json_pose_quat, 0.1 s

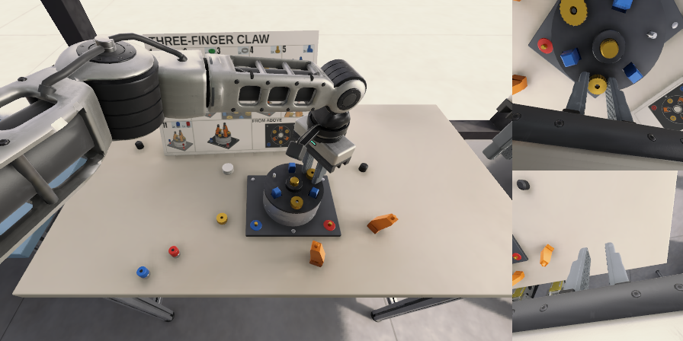R 398 -437 192, -1 0 -100, 1 -100 0, 22. L 427 -123 92, 0 0 -100, 85 53 0, 24. Base. Head 0 52. Camera 115 0 495, 62 0 -78, 0 -100 0
{"right": {"position": [0.398, -0.437, 0.192], "rotation": [0.001, -1.000, -0.005, 0.003], "gripper": 0.022}, "left": {"position": [0.427, -0.123, 0.092], "rotation": [0.001, -0.486, -0.874, 0.000], "gripper": 0.024}, "base": [0.000, 0.000, 0.000], "head": [-0.001, 0.902]}

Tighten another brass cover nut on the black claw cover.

{"right": {"position": [0.399, -0.437, 0.192]}, "left": {"position": [0.428, -0.122, 0.091], "rotation": [0.001, -0.490, -0.872, 0.000], "gripper": 0.034}}
